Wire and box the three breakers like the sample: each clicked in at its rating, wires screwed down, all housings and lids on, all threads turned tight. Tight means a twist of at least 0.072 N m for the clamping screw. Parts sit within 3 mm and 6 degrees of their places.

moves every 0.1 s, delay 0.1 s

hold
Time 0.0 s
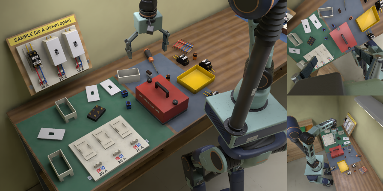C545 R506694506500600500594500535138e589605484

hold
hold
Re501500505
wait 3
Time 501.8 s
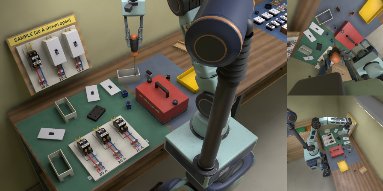C545 R494696533502596474600500508032e534614472

R532505559497485499500
R532509558498488499500
R531514557499492499500
R528520553500495500500
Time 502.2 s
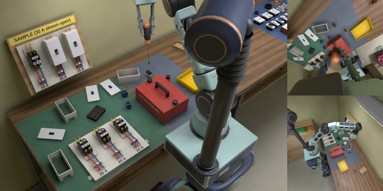C545 R508699558508595470596501528032e531628494

R524526546
R517531534
R511534522
R505536512
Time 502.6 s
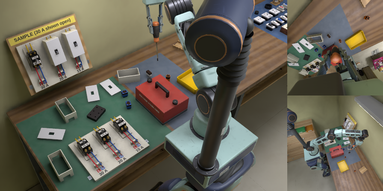C545 R518711576509595470595501531032e535647512

R501536504
R499535500
R499530500
R500522500
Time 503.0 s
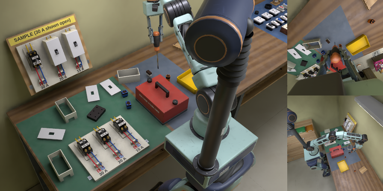C545 R519726578509595470595501531032e534651514

R500515500
R500507500
R500502500
hold
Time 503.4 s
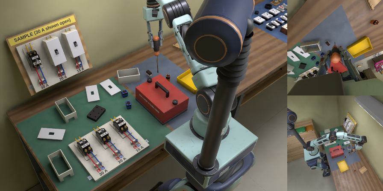C545 R519732578509595471595501531032e534652514

hold
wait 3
R500502500
R500505500
R500508501
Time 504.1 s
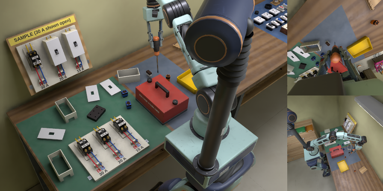C545 R519733578509595471595501531032e534653514

R499509503501500500500
R497509509504500501500
R495509515506500502500
R494511519508500503500
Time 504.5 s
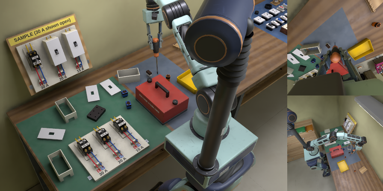C545 R518736581508596474595500531032e533655516

R494513522510500503500
R494515521510500503500
R494516520510500503500
R495518519510500503500
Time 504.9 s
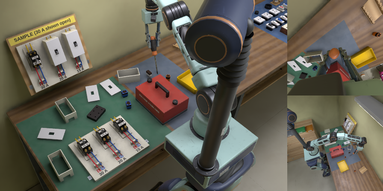C545 R515741590504599487595501531032e533656516

R495519518509499502500
R495520517509499502500
R496521516508500502500
R497522514508500502500
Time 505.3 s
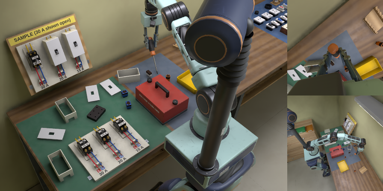C545 R513748597500600498595500531032e533657516

R497523514507500502500
R497523512506500501500
R497524511506500501500
R497525509506499501500
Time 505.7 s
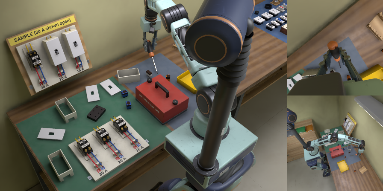C545 R511756602498600505595500531032e532659517

R498523507504499501500
R499521506503500501500
R500518505503500501500
R500514503
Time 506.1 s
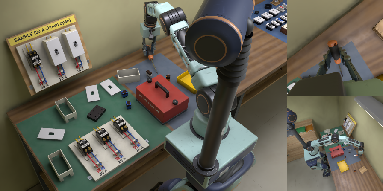C545 R510766605497600509595500531032e532664519

R499511502
R499510502502499500500
R500507502
R500505502
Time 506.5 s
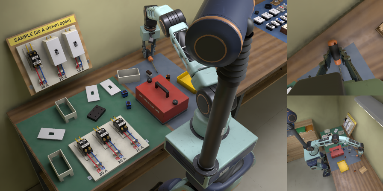C545 R510770605497599510595500531032e531666519

hold
hold
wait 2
R500504501501500500524
hold
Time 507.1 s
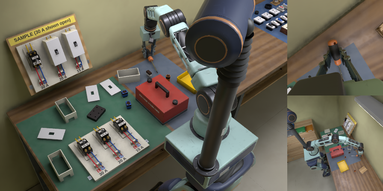C545 R510770605497599511595500531032e531666519

hold
hold
hold
hold
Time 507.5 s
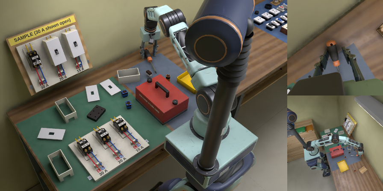C545 R510771606497599512595499531056e531666519

hold
hold
R500497500
R500493500
R501485499
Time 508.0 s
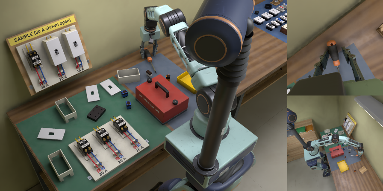C545 R510769606497599512595499531056e531665519

R501478498500500500503
R498468494
R495462488499500500511
R490460478499501500500
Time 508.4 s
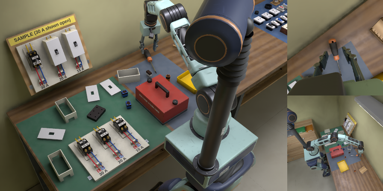C545 R509757603496599512595500532065e531655515

R486463470500503500510
R483471465499509500500
R481480466498515499503
R481490471498523499500
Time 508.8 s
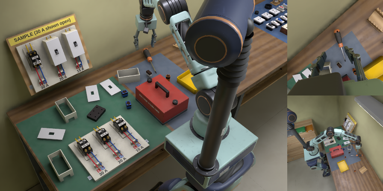C545 R504744590497599512597500523076e529643506

R482495476498530500500
R484499479497533500500
R486500480497535500500
R486501479497536501500
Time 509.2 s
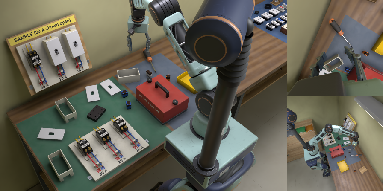C545 R496742580502600509598500478076e521639498

R487501479497536501500
R487502479498536501500e483502486
R487502479498535502500e484500485
R487502477498536502500e487499485
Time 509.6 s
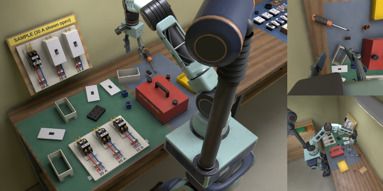C545 R489743570503600503568500426076e512639490

R488502479499535502500
R488502481499531502500
R490501484499526502500
R493501489499519501500
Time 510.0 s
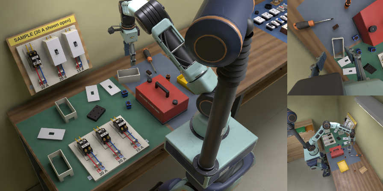C545 R484744561500600500527500404076e508638484

R496501493500512501500
R498501497500505500500
hold
R500500500500500500500
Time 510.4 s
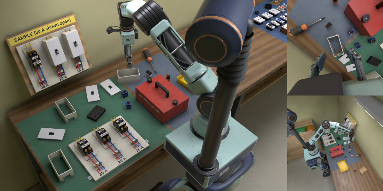C545 R483744559500600500516500401076e507638483

hold
hold
hold
hold
R500506499500499500500
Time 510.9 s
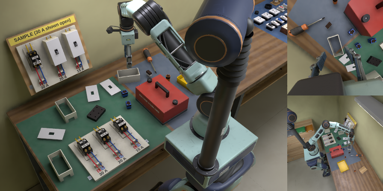C545 R483744559500600500516500401076e507638483

R500513498500498500500
R499521498500497500500
R499527498500497500500
R499530498500497500500
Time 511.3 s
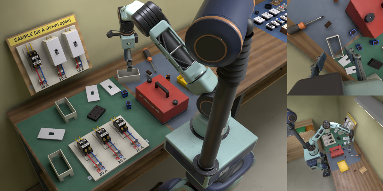C545 R483752558500600500519500402076e506641484

R500529498
R500523499500499500500
R501517500
R500511500
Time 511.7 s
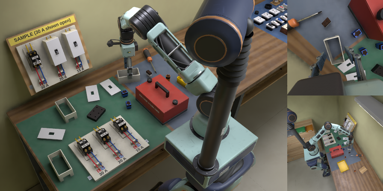C545 R483762558500600500521500402076e504645486

R500507500
hold
hold
R500500500500500500460
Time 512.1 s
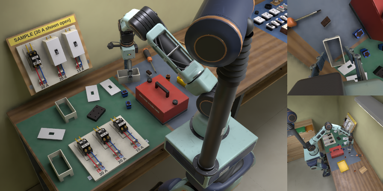C545 R483764558500600500521500402076e504646487

R500500500500500500460
R500500500500500500460
R500500500500500500460
R500500500500500500460
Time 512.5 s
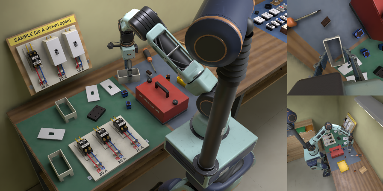C545 R483765558500600500521500402057e504646487

R500500500500500500490
R500500500500500500490
R500500500500500500490
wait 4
R500497500
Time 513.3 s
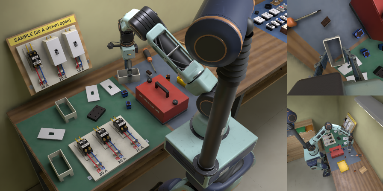C545 R483764558500600500521500402056e504647487

R500493499
R500485499
R499477500
R499466501
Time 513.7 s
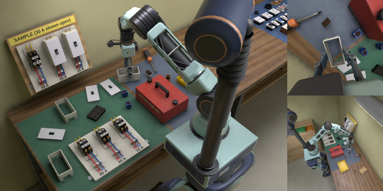C545 R483758558500600500521500402056e505643486

R500458499
R498454493500497500500
R495454486500492500500
R490459474499486500500
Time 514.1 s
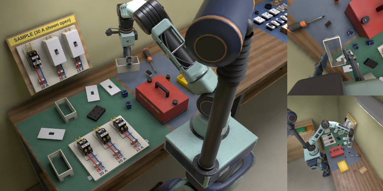C545 R482739555500600501527501404056e509633479

R486466462499481500500
R482475451500476499500
R479481444500472499500
R477488440499469499500
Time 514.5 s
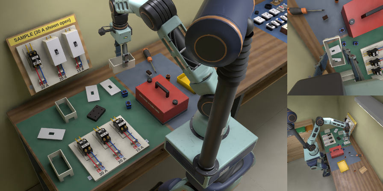C545 R475727535500600501558501419056e515621465

R477493439499468500500
R477497438499468500500e510486472
R477499438499469500500
R477500438499469500500
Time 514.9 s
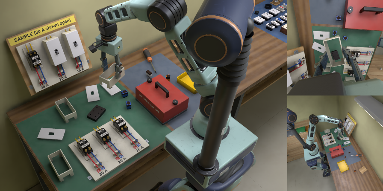C545 R466725512500600501586501450056e519616455

R477500439499468500500
R477500439499468500500
R476501438500468500500
R477504439500469500500
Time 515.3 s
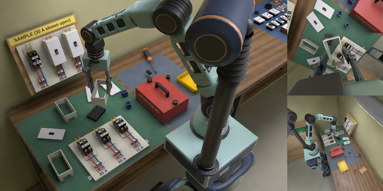C545 R456726485500600500600500496056e522613447

R477507439499469500500
R478513442499470500500
R479519445499472500500
R483525453499476500500
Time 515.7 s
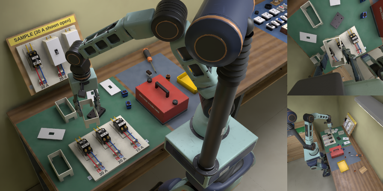C545 R446730459500600501591500541056e520614440

R486528463499481501500
R491532477499488501500
R496533488500494501500
R499532495
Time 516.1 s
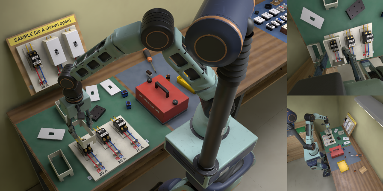C545 R441745444500600500578500563056e510621436

R500526499
R500519501
R500511501
R500505500
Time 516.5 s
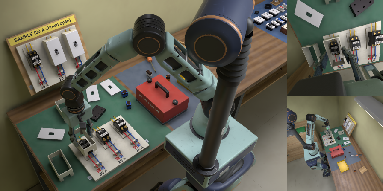C545 R441754444499600500578500563056e506624436

hold
R500500500
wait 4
R501503499500499500500
R501507499500498500500
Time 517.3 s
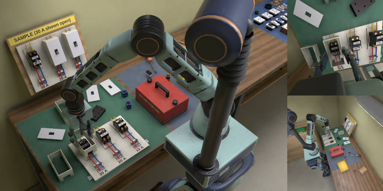C545 R441754444499600500578500563056e505624436

R500511500
R500514500
R500513500
R500511500
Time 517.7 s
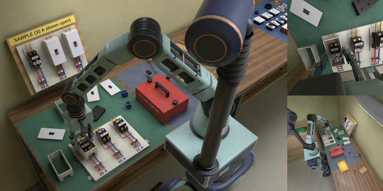C545 R441760444500600500577500564056e502627437

R500509500
R500511500
R500511500
R500514500
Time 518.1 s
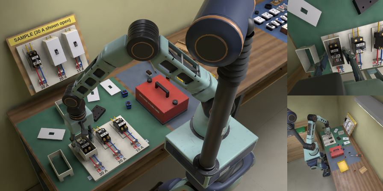C545 R441761444499600500577500563057e501628436

R500517500
R500518500
hold
R500519500
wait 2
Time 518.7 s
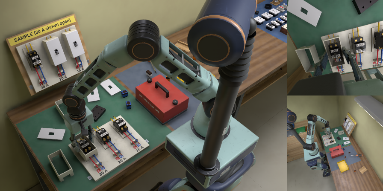C545 R441761444499600500577501563057e501628436

hold
R500516500
R500513500
R500508500
R500503500
R500500500
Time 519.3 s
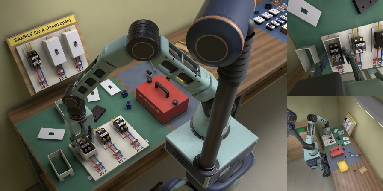C545 R441761444499600500577501563056e502628436

R500497500
hold
hold
hold
hold
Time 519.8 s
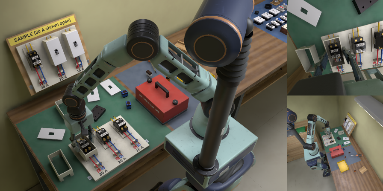C545 R441761444499600500577500563056e502628437

hold
R500497500500499500513
hold
hold
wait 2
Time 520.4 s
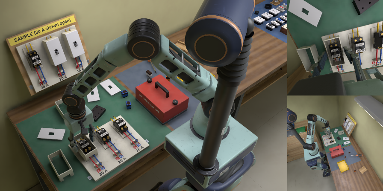C545 R441760444499600500577501564070e502627437

hold
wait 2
R500497500
R500493500
R499484499
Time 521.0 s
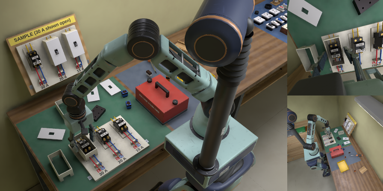C545 R441760444499600500577500564070e503627437

R497477497500500500503
R490471490500501500500
R482471482500502499506e504498487
R471481473500504499500
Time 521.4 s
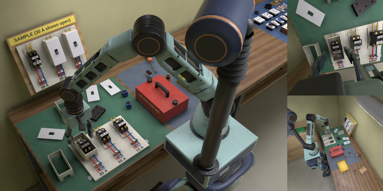C545 R439751442499600500577501563073e506624436

R464495466500504499500
R464510467500504500500
R469519471500504500500
R480519481
